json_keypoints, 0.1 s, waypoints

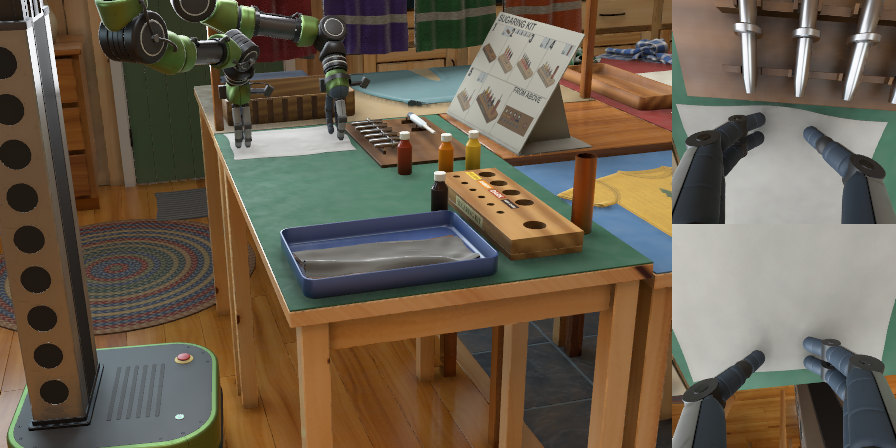R 339 194 820, 0 -1 -100, 9 -100 1, 42, tips 0 -30 145, 12 29 147, -12 29 147. L 579 214 820, 0 2 -100, 9 -100 -2, 42, tips 0 30 146, 12 -29 147, -12 -29 147. Base. Camera 325 -1885 1389, 11 93 -36, 99 -13 -3
{"right": {"points": [339.0, 195.8, 939.9, 336.5, 225.0, 819.6, 342.0, 163.6, 820.3], "thumb": [0.0, -29.9, 145.5], "index": [11.5, 28.9, 146.6], "middle": [-11.5, 28.8, 146.5]}, "left": {"points": [579.5, 212.0, 940.1, 582.2, 183.2, 819.6, 576.6, 244.8, 820.6], "thumb": [0.0, 30.2, 145.6], "index": [11.5, -28.5, 147.1], "middle": [-11.5, -29.0, 146.9]}, "base": [0.0, 0.0, 0.000]}

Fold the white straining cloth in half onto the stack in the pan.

{"right": {"points": [339.0, 196.0, 935.6, 336.3, 225.1, 815.3, 342.2, 164.1, 816.0], "thumb": [0.0, -30.1, 145.5], "index": [11.5, 29.0, 146.8], "middle": [-11.5, 29.1, 146.7]}, "left": {"points": [579.3, 213.1, 935.5, 582.7, 183.7, 815.2, 576.3, 244.9, 815.8], "thumb": [0.0, 29.6, 145.5], "index": [11.5, -28.4, 147.0], "middle": [-11.5, -28.4, 146.8]}, "base": [0.0, 0.5, 0.000]}
